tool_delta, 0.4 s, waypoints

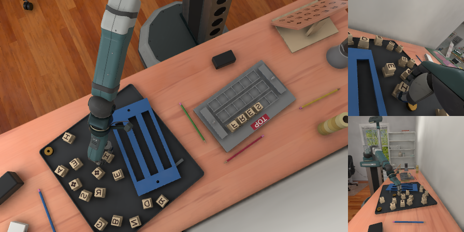R -239 1059 123, 11 99 -11, -51 -4 -86, 12, tips 15 28 125, 15 66 126, 6 43 74. Base. Camera 1849, 0 97 24, 100 0 0

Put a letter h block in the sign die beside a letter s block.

R501500502502481474499t500500500i500500500m500500499 B500500500
